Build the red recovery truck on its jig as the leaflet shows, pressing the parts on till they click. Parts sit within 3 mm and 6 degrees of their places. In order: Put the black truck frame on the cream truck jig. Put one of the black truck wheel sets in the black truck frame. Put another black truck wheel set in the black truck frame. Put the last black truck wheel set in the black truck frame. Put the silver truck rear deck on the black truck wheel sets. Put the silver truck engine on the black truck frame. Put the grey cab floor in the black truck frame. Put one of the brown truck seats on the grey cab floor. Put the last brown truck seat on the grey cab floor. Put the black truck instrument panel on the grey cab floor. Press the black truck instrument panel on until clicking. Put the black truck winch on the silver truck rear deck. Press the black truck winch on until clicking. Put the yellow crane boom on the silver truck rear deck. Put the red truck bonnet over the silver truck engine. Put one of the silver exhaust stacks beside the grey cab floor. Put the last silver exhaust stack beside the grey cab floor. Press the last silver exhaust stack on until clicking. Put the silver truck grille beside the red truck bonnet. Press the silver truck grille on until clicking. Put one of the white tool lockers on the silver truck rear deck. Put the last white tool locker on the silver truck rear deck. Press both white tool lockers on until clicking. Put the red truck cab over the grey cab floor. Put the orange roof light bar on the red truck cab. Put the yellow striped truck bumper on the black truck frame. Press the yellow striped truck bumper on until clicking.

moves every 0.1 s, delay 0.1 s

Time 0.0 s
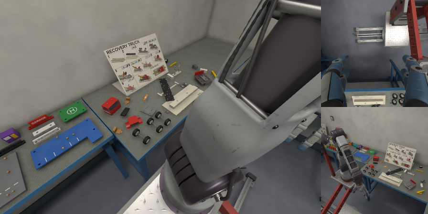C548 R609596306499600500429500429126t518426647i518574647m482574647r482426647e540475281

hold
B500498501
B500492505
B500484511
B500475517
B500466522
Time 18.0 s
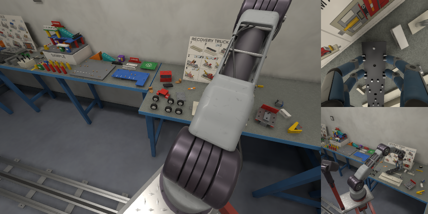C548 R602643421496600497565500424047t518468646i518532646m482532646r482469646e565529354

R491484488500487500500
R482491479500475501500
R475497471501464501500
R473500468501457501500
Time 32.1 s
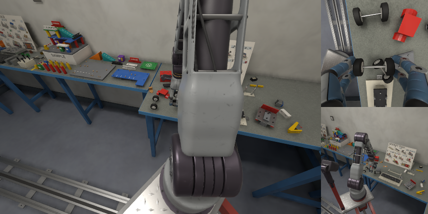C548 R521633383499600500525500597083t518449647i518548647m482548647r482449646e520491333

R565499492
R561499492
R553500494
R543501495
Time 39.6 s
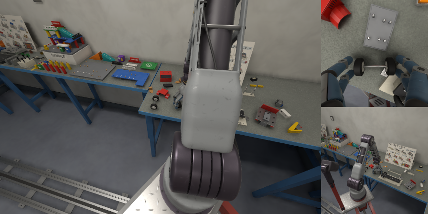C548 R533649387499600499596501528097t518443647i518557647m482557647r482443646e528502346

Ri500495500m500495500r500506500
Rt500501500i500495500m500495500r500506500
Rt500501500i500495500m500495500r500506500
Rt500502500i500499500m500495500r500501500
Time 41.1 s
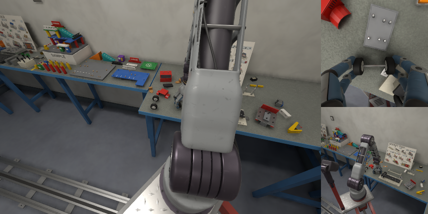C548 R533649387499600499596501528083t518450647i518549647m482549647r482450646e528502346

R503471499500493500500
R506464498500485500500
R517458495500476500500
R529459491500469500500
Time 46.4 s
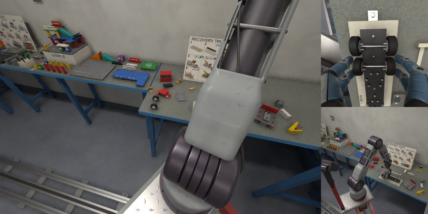C548 R571645375499600499525501597098t518442647i518556647m482556647r482443646e551499336

Rt500501500
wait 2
R500499500
R500493500
R499485500
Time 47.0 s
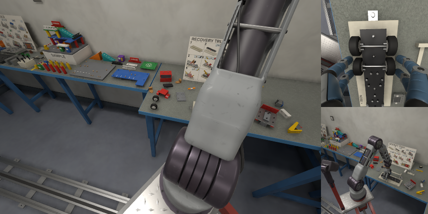C548 R571645375499600499525501597100t518442647i518558647m482558647r482442646e551499336

R493478501
R485475503
R468481506500499500500
R454489509500498500500
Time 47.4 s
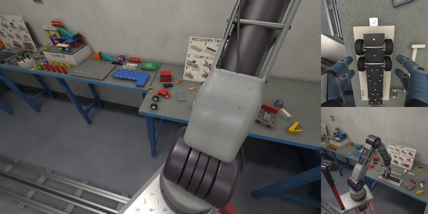C548 R568638375499600499525501597100t518442647i518558647m482558647r482442646e547494332

R443494511500498500500
R439494510500498500500
R437494511500497500500
R438494511500497500500
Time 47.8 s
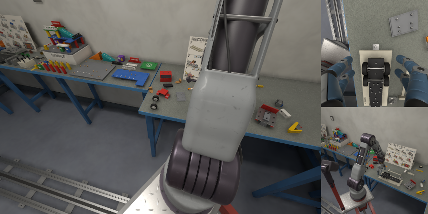C548 R547634379500600499522501597100t518442647i518558647m482558647r482442646e534491332

R438494511500497501500
R438493511500497501500
R438493511500497501500
R438493511501497501500
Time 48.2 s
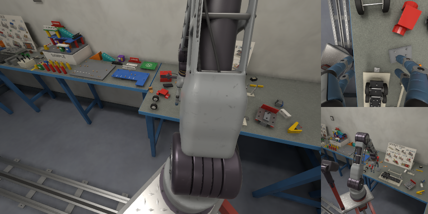C548 R522631384500600499518501598100t518442647i518558647m482558647r482442646e520490332

R441493510501497501500
R446493509
R454495508500498500500
R463498507
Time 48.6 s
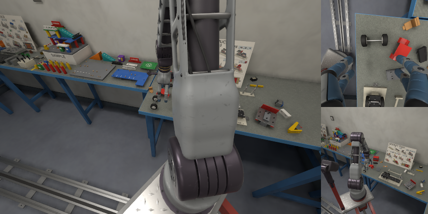C548 R499628388500600500515500599100t518442647i518558647m482558647r482442646e508490332

R476505504
R488509502
R496509500
R499503500
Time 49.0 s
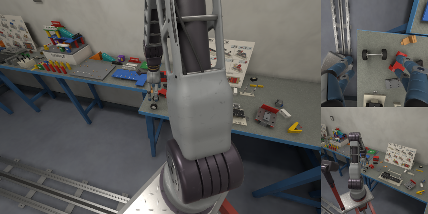C548 R488630390500600500513500599100t518442647i518558647m482558647r482442646e502492334

hold
hold
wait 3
R500503500
R500506500
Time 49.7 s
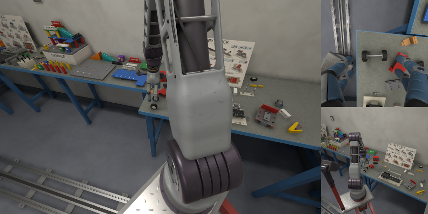C548 R488630390500600500513500599100t518442647i518558647m482558647r482442646e502493334

R500511500
R500514500
R500517500
R500519500
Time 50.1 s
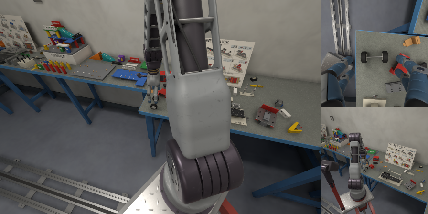C548 R488634390500600500513500599100t518442647i518558647m482558647r482442646e501495337

R500521500
R500520500
R500518500
R500516500
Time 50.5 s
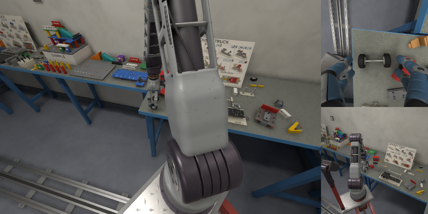C548 R488642390500600499513501599100t518442647i518558647m482558647r482442646e500499342

R500514500
R500511500
R500507500
R500504500
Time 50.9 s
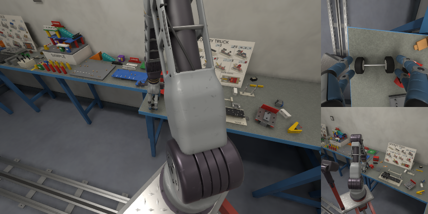C548 R488648390500600500513500599100t518442647i518558647m482558647r482442646e499503346

hold
hold
hold
Rt500503500i500497500m500497500r500505500
Rt500505500i500495500m500496500r500506500
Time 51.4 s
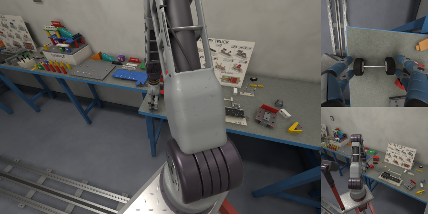C548 R488649390500600500513500599100t518442647i518558647m482558647r482442646e499503346

Rm500495500r500506500
Rt500503500i500495500m500495500r500506500
Ri500495500m500495500r500506500
Rt500502500i500495500m500495500r500506500
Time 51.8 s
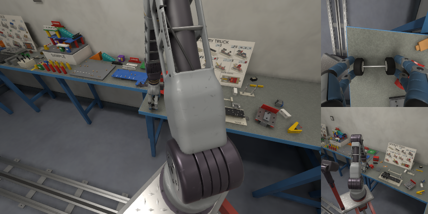C548 R488649390500600500513500599090t518447647i518553647m482553647r482449646e499503346

Rt500503500i500495500m500500499r500501501
Rt500503500i500501500m500501500
Rt500501500i500501500
Rt500506500i500489500m500488501r500513500
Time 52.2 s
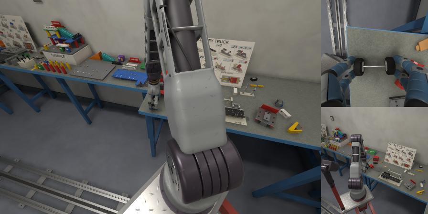C548 R488649390500600500513500599087t518449647i518552646m482553646r482449647e499503346

Rt500513500i500475499m500476499r500524498
Rt500520499i500467496m500468497r500532496
hold
hold
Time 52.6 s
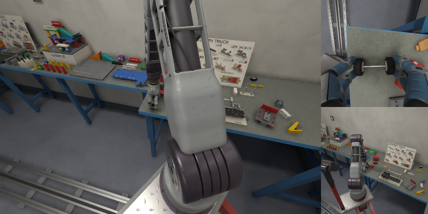C548 R488649390500600500513500599083t518450647i518549647m482550647r482451647e499503346

Ri500470497m500471497
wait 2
R500492500
R501482500
R507471499
R515465498
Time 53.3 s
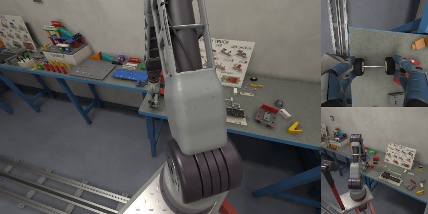C548 R488644390500600500513500599083t518450647i518549647m482550647r482451647e499501344

R530462495500501500500
R544465492500502500500
R556475489499502500500
R563484488499502500500
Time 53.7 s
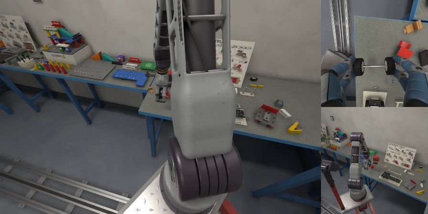C548 R502630387500600500515500599083t518450647i518549647m482550647r482451647e507492334

R566492487500502500500
R567495486500503500500
R567498487500503499500
R568499487
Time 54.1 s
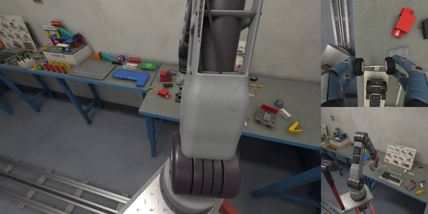C548 R528627382499600500518500598083t518450647i518549647m482550647r482451647e521487328

R568500486500502499500
R568500486500503499500
R568501487500503499500
R567501487500502499500
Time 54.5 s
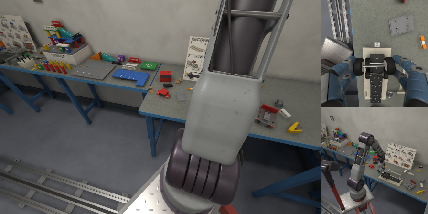C548 R555627376499600500522500598083t518450647i518549647m482550647r482451647e535487325

R568502487499502499500
R567502487499502499500
R565504488500502499500
R561506488500502499500
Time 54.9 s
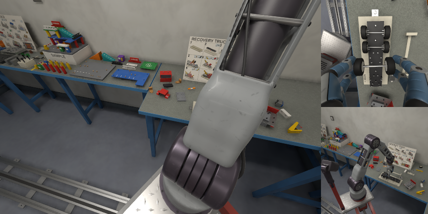C548 R581627371499600500524500597083t518450647i518549647m482550647r482451647e548490323

R552510490
R541513492500501499500
R524516495
R511516498
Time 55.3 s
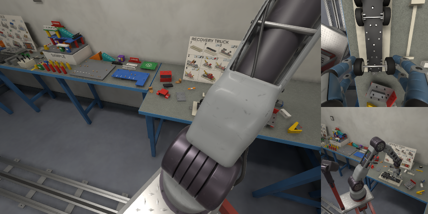C548 R601632367499600500526500597083t518450647i518549647m482550647r482451647e561495323

R503511500
hold
hold
hold
hold
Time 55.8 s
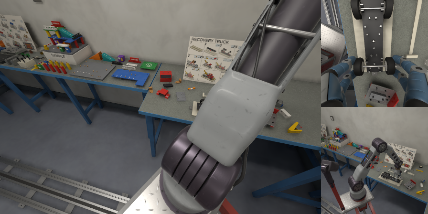C548 R602635367499600500526500597083t518450647i518549647m482550647r482451647e564498324

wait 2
R500502500
R499504500
R499509500
R500512500
R500515500
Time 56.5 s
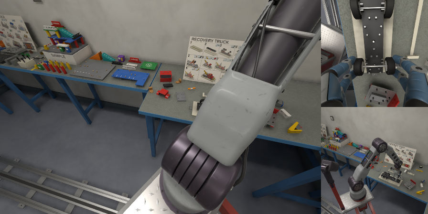C548 R602637367499600500526500597083t518450647i518549647m482550647r482451647e565498325

R500515500
R500513500
R500510500
R500507500
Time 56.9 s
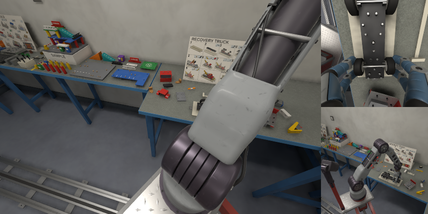C548 R602643367499600500526500597083t518450647i518549647m482550647r482451647e567502328

R500504500
R500501500
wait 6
R500501500
R500503500
hold
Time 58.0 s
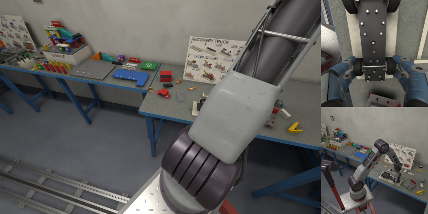C548 R602645367499600500526500596083t518450647i518549647m482550647r482451647e568503329

hold
R499502500t500515500i500477499m500478499r500524498
R499501500t500505500i500492500m500493500r500508500
Rt500499500i500501500m500501500r500499500
R500500500
R500494500t500499500
R500487500i500501500m500501500r500499500
R500480500t500497500i500502500m500502500r500497500
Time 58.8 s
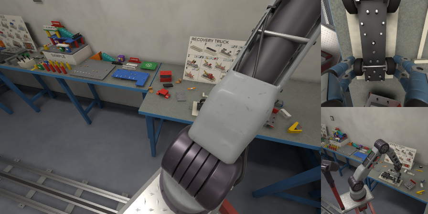C548 R602644367499600500526500596087t518448647i518551647m482552647r482448647e567503328

R500480500t500493500i500507500m500507500r500493500
R500486500i500507500m500507500r500493500
Rt500496500i500505500m500505500r500496500
R500499500
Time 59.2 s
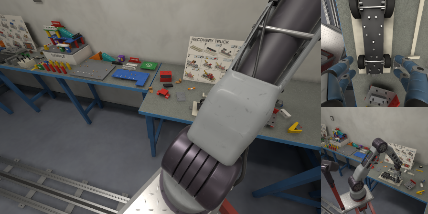C548 R602637367500600500526500597098t518442647i518556647m482557647r482443647e565499325

hold
hold
R504495500500498500500t500507500i500497500m500497500r500503500
R509490499500495500500t500510500i500493500m500493500r500507500
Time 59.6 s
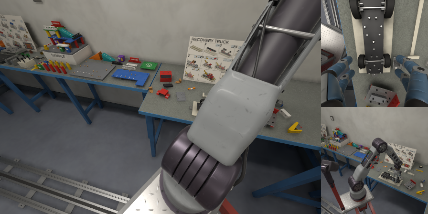C548 R602637367499600500526500597101t518441647i518558647m482559647r482442647e564498325

R520491497500487500500t500512500i500490500m500490500r500510500
R529497496500480500500t500508500i500489500m500489500r500511500
R533501495500475500500t500505500i500488500m500488500r500511500
R533500495500473500500t500503500i500488500m500488500r500512500
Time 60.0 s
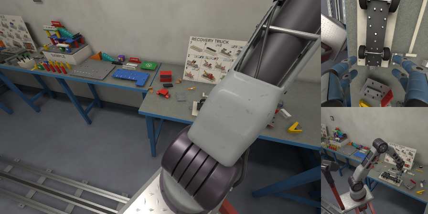C548 R609634366499600500510500599080t518453647i518549647m482550647r482451647e567499323

R532500495500472500500t500504500i500488500m500488500r500512500
R531499496500472500500t500506500i500488500m500488500r500512500
R530500495500472499500t500507500i500488500m500488500r500512500
R530500496500472499500t500508500i500495500m500495500r500505500
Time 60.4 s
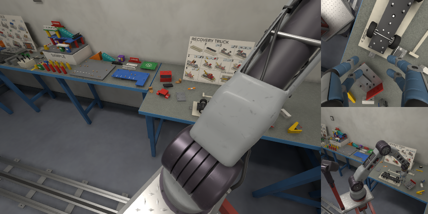C548 R622634364499600500472499596061t518458647i518535647m482536647r482464647e574503322

R531499495500472499500t500510500i500495500m500495500r500505500
R532499495499472500500t500510500m500497500r500503500
R534499495500474500500t500506499i500488498m500488498r500512498
R532501496500477500500t500501500i500499500m500499500r500501500
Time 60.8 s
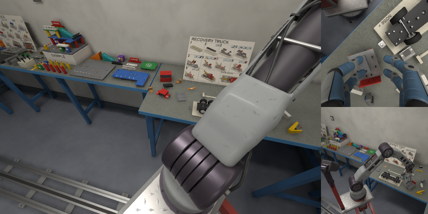C548 R635634362499600500437499578043t518469647i518528647m482529647r482471647e580507320

R523506497500485499500t500502500m500501500r500499500
R511511499500492499500
R503509499
hold
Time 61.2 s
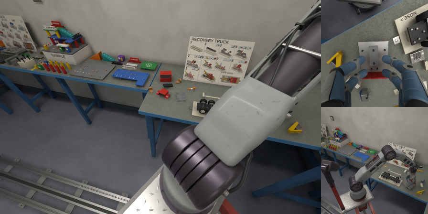C548 R644636361499600500421499561038t518472647i518526647m482526646r482474646e586512320

R500500500
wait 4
R500502500
R500505500
R500509500
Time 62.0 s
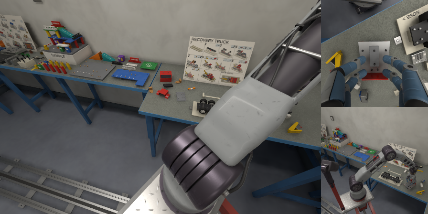C548 R644637361499600500421499561038t518473647i518527647m482527646r482473646e586512320

R500511500
R500512500
R500513500
R500511500
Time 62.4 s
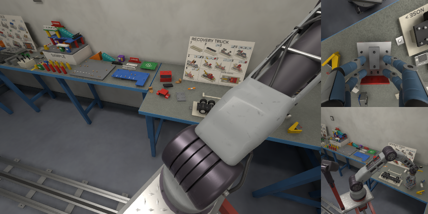C548 R644641361499600500421499561038t518473647i518527647m482527646r482473646e587515321

R500509500
R500505500
R500504500
hold
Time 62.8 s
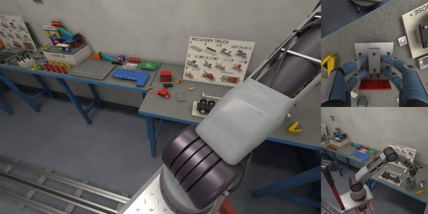C548 R644645361499600500421499561038t518473647i518527647m482527646r482473646e589517322

hold
Rt500502500i500498500m500499500r500501500
Rt500505500i500495500m500495500r500505500
hold
Rt500505500i500495500m500495500
Rt500505500i500495500m500495500r500505500
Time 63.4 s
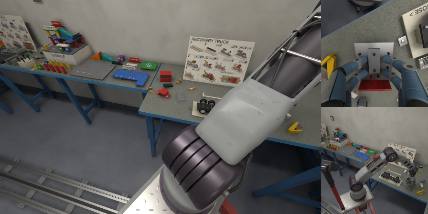C548 R644645361499600500421499561031t518477647i518525647m482524646r482476646e589517322

Rt500505500i500495500m500495500r500505500
Rt500500499i500495500m500495500
Rt500502500i500499500m500499500r500501500
Rt500511496i500485495m500484495r500515495
Rt500522491i500472487m500471487r500529487
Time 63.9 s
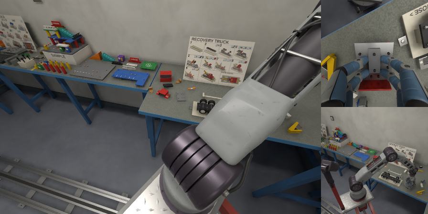C548 R644645361499600500421499561024t518480647i518520647m482520647r482480647e589517322

Rt500528486i500463479m500462479r500538479
Ri500464480
Rr500536480
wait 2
R499493500
R499484501500501500500
R496473501500504500500
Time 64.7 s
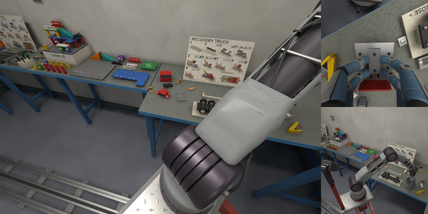C548 R644644361499600500421499561021t518482646i518519646m482519646r482481646e588516322

R490466502500508500500
R477463505500514500500
R463466508499518500500
R449475510499521500500
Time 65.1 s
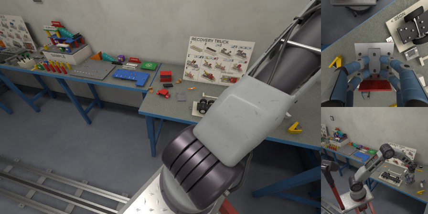C548 R638630362500600500430500572021t518482646i518519646m482519646r482481646e582508320

R442485511500524500500
R438492512500526501500
R437496513500527501500
R437498513500527501500
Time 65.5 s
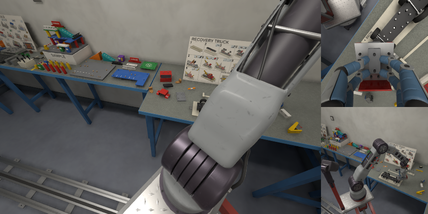C548 R614625366500600499458500591021t518482646i518519646m482519646r482481646e568497320

R437500513500527500500
R437500512500526500500
R436501512500525500500
R440502511501523501500
